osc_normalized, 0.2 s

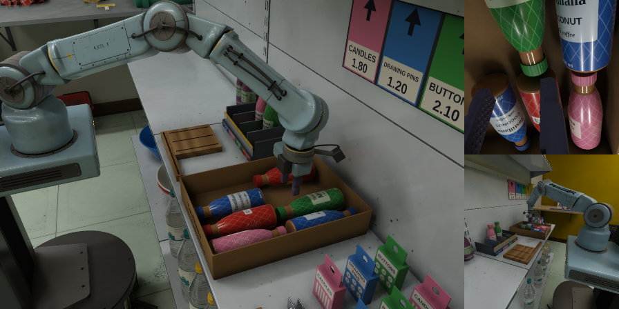R 599 -403 112, -1 0 -100, 1 -100 0, 42. Camera 232 -980 641, 29 79 -54, 94 -35 -1

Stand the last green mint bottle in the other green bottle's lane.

[-0.007, -0.028, -0.017, -0.002, -0.009, -0.022, -0.15]
